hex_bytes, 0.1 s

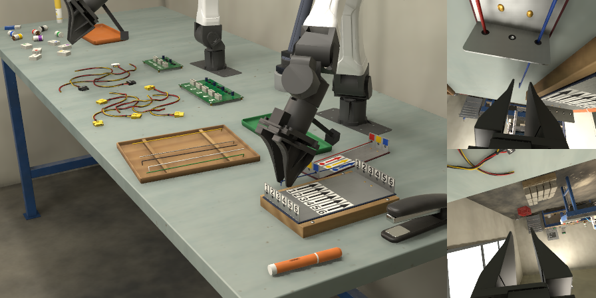R -431 441 1875, -75 58 -33, 39 -2 -92, 30. L 100 564 1192, -46 83 -32, 57 0 -82, 24. Camera 1406, -1 38 92, 100 3 0

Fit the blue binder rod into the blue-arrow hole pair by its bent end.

8008008008008008009AF80E7F281780C8A6800AEA
